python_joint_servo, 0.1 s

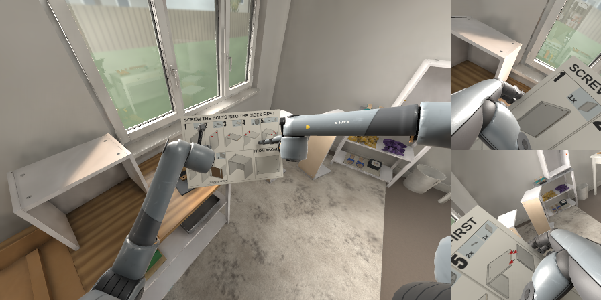R joints 101 82 -112 108 -142 50 -4, 657 -297 1201, 76 37 -53, 30 -93 -22, 96, tips 17 -11 122, 28 100 125, 6 105 125, -18 105 121. L joints 29 2 -18 106 155 87 -63, 660 31 1199, 76 -37 -53, -31 -93 20, 96, tips 17 12 122, 29 -101 125, 6 -105 124, -18 -105 121. Torso joints 838. Base. Head -9 39. Camera 135 -14 1609, 76 -12 -63, -15 -99 0
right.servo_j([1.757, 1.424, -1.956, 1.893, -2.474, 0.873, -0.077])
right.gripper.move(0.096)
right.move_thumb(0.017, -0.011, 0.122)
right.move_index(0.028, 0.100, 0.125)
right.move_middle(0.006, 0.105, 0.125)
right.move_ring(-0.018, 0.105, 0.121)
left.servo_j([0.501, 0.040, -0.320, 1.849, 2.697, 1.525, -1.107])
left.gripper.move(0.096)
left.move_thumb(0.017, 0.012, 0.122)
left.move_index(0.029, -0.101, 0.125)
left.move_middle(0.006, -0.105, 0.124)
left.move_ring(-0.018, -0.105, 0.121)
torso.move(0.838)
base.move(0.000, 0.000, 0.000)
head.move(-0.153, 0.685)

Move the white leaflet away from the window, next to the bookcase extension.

right.servo_j([1.759, 1.419, -1.953, 1.901, -2.476, 0.876, -0.078])
right.gripper.move(0.082)
right.move_thumb(0.017, -0.012, 0.122)
right.move_index(0.028, 0.088, 0.128)
right.move_middle(0.006, 0.106, 0.125)
left.servo_j([0.503, 0.038, -0.328, 1.851, 2.699, 1.524, -1.110])
left.gripper.move(0.083)
left.move_index(0.028, -0.089, 0.127)
base.move(-0.001, 0.000, 0.026)
